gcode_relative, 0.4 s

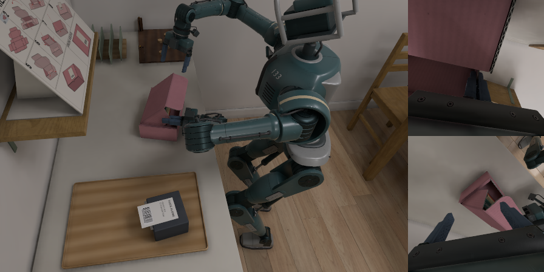R 505 -151 203, 19 24 -95, -89 46 -7, 100. L 497 88 112, 100 0 -3, 0 100 0, 2. Base. Camera 308 908 953, 3 -67 -74, -99 -11 6

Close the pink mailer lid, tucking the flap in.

T1 G91 G1 X3.3 Y77.8 Z-2.9 A-4.5 B20.1 C21.3 S100.1
T2 G91 G1 X0.0 Y0.0 Z0.0 A0.0 B0.0 C0.0 S3.6
